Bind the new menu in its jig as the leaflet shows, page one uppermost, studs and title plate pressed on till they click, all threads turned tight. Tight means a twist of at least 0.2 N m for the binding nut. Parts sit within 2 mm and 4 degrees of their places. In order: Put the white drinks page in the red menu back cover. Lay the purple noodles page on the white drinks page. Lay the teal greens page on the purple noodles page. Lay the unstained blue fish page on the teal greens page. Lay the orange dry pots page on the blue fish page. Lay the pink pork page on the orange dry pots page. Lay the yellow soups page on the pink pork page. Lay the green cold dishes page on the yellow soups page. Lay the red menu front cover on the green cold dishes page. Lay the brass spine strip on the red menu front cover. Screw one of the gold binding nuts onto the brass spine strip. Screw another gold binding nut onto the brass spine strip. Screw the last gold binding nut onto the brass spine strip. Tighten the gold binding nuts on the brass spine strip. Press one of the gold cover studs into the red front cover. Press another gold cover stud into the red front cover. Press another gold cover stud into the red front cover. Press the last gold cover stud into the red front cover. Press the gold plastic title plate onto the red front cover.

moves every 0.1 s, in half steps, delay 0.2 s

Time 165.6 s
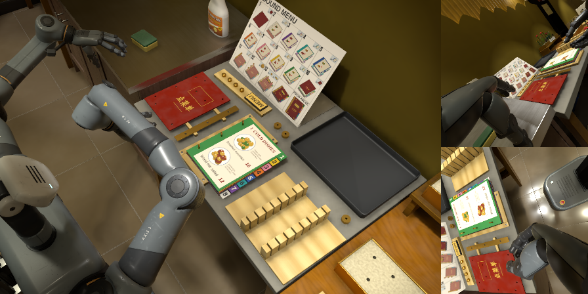C553 R446729446550531581512590459015t517531623i525563624m506563624r486562621e480696363 L402729520548588501412548500096t517513622i529394623m506393625r482393621e326717445

L540454531512490470500e511514511
L546442539514486463500e514520511
L550434546514482457500e516526513
L553426549511478455500e523524517
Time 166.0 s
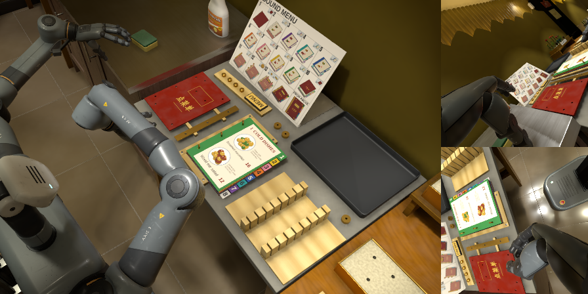C553 R446729446550530581512590459015t517531623i525563624m506563624r486562621e480695363 L409722526562578510422562499096t517513622i529394623m506393625r482393621e327719446

L554418553508474452500e527522518
L557420556502470452500e534528522
Re499500501 L563424556497468455500e545524525
L571434553488468461500e554522525
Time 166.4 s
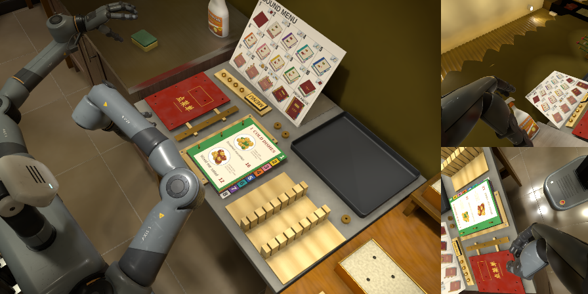C553 R446729446550531581512590459015t517531623i525563624m506563624r486562621e480696363 L421705537581553526446584495096t517513622i529394623m506393625r482393621e332724450

L581444546480470469500e562514525
L596458530474474478500e565504525
L616472510469480489500e572498521
L636486482465490502500
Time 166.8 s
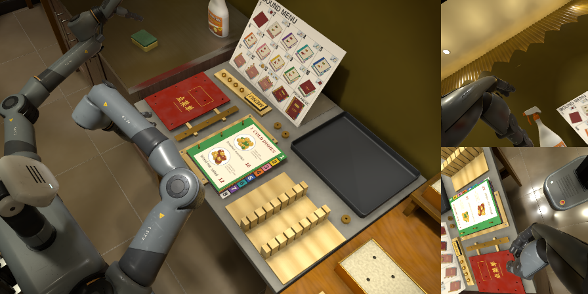C553 R446729446550531581512590459015t517531623i525563624m506563624r486562621e480696363 L436690549585532542476594478096t517513622i529394623m506393625r482393621e344727456

L647492456463498514500e585484516
Re499500501 L631506449463500523500e584478509
L594528464466502531500e572484504
L552548484475504540500e564490501
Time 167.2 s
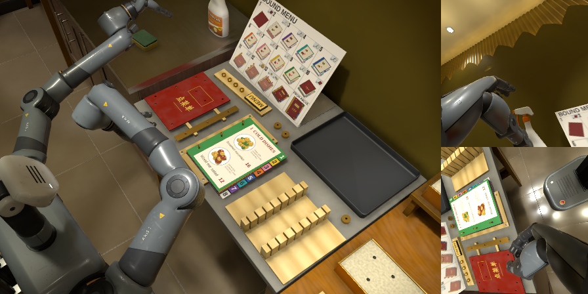C553 R446729446550531581512590459015t517531623i525563624m506563624r486562621e480696363 L463687547582542540479586453096t517513622i529394623m506393625r482393621e361724460

L527558490489510543500e551500500
L517558486500516542500e540506497
L514556477503522540500e534504497
L515550470505528535500e532504495
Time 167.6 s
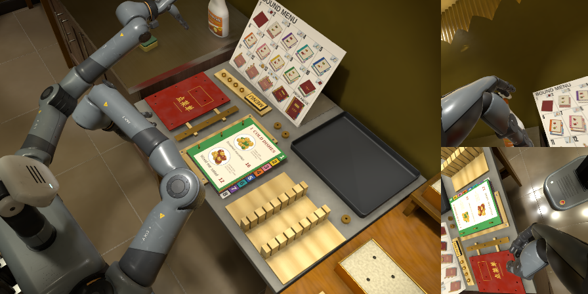C553 R446729446550531581512590459015t517531623i525563624m506563624r486562621e480695363 L477696541568568528457568441096t517513622i529394623m506393625r482393621e375722460

L515544465506530531500e532506495
L515540462506532525500e530504495
L514534463506532520500e524500496
L512526465506530517500e520502494
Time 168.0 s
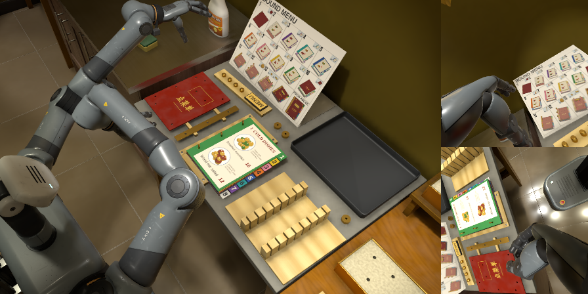C553 R446729446550530581512590459015t517531623i525563624m506563624r486562621e480696363 L480708535552583519430554454096t517513622i529394623m506393625r482393621e382724460

L510522467504526513500
L507514473503522508500
L504510482503516506500
L503506489503510503500
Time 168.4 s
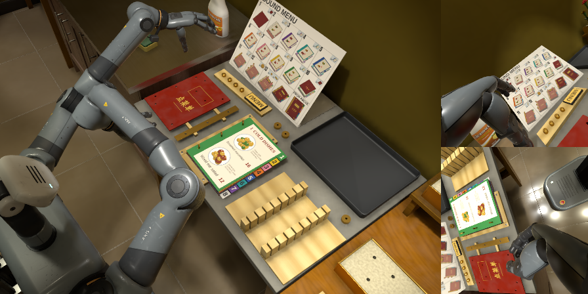C553 R446729446550531581512590459015t517531623i525563624m506563624r486562621e480696363 L482715527544589511415546473096t517513622i529394623m506393625r482393621e386724459

hold
hold
L499500499
hold
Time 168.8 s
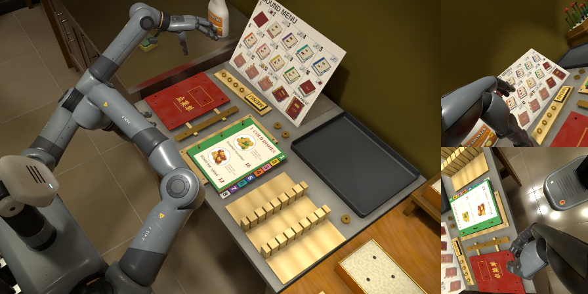C553 R446729446550531581512590459015t517531623i525563624m506563624r486562621e480696363 L483717524543590509412544482096t517513622i529394623m506393625r482393621e387724459

L500500500t500499500i500501500m500501500r500501500
R501502501 L501504499t500494502i499506501m500507500r501507500
R501506504501502501500 L504508493t500489501i499511501m500512500r501512500
R501508504501502504500 L504510490t500485501i499514501m500512500r501512500
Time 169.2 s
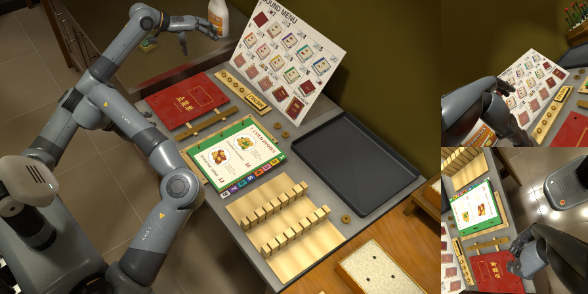C553 R446729446550531581512590459015t517531623i525563624m506563624r486562621e480696363 L483717524543590509412544481096t517512622i529395624m506394625r482394621e387724459

R501508504503502506500 L503512491t500488500i499512500m500512500r501512500
R501508504 L503512491t500489500i499511500m500512500r501512500
R501508504503502503500 L504514490t500488500i499511500m500512500r501512500
R503510506503502506500 L506516486t500487500i499512500m500512500r501512500
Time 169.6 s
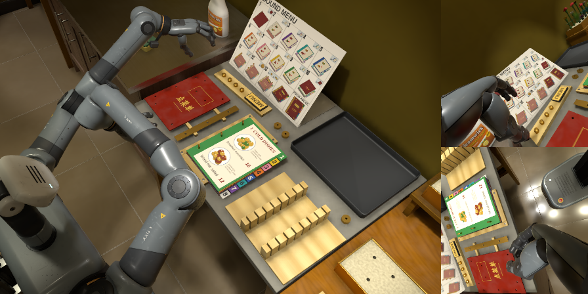C553 R446731447550531581508591460015t517531623i525563624m506563624r486562621e480697363 L483719522543590509412544481069t517496624i527412625m506410625r484410621e386726459

R504512507503504506500 L507524484499500501500t500489500i499512500m500512500r501512500
R506514508504504507500 L508526483t500491500i499512500m500512500r501512500
R504516510503504508500 L510528482t500491500i499513500m500512500r501512500
R504518510504504510500 L508528483t500491500i499511500m500512500r501512500
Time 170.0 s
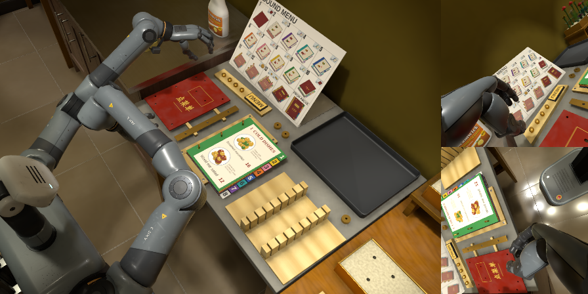C553 R447733449551531581504592462015t517531623i525563624m506563624r486562621e481698364 L485724519542590509412543481039t517482624i526427625m506425625r485426621e384730459

R503518511506504508500 L507528487501500501500t500490500m500505500r500506500
R506518511504504507500 L506530494t500496500m500505500r500504500
R506518511503504508500 L507532499t500496500
R504520513504504510500 L507534501t500496499i500503499m500502499
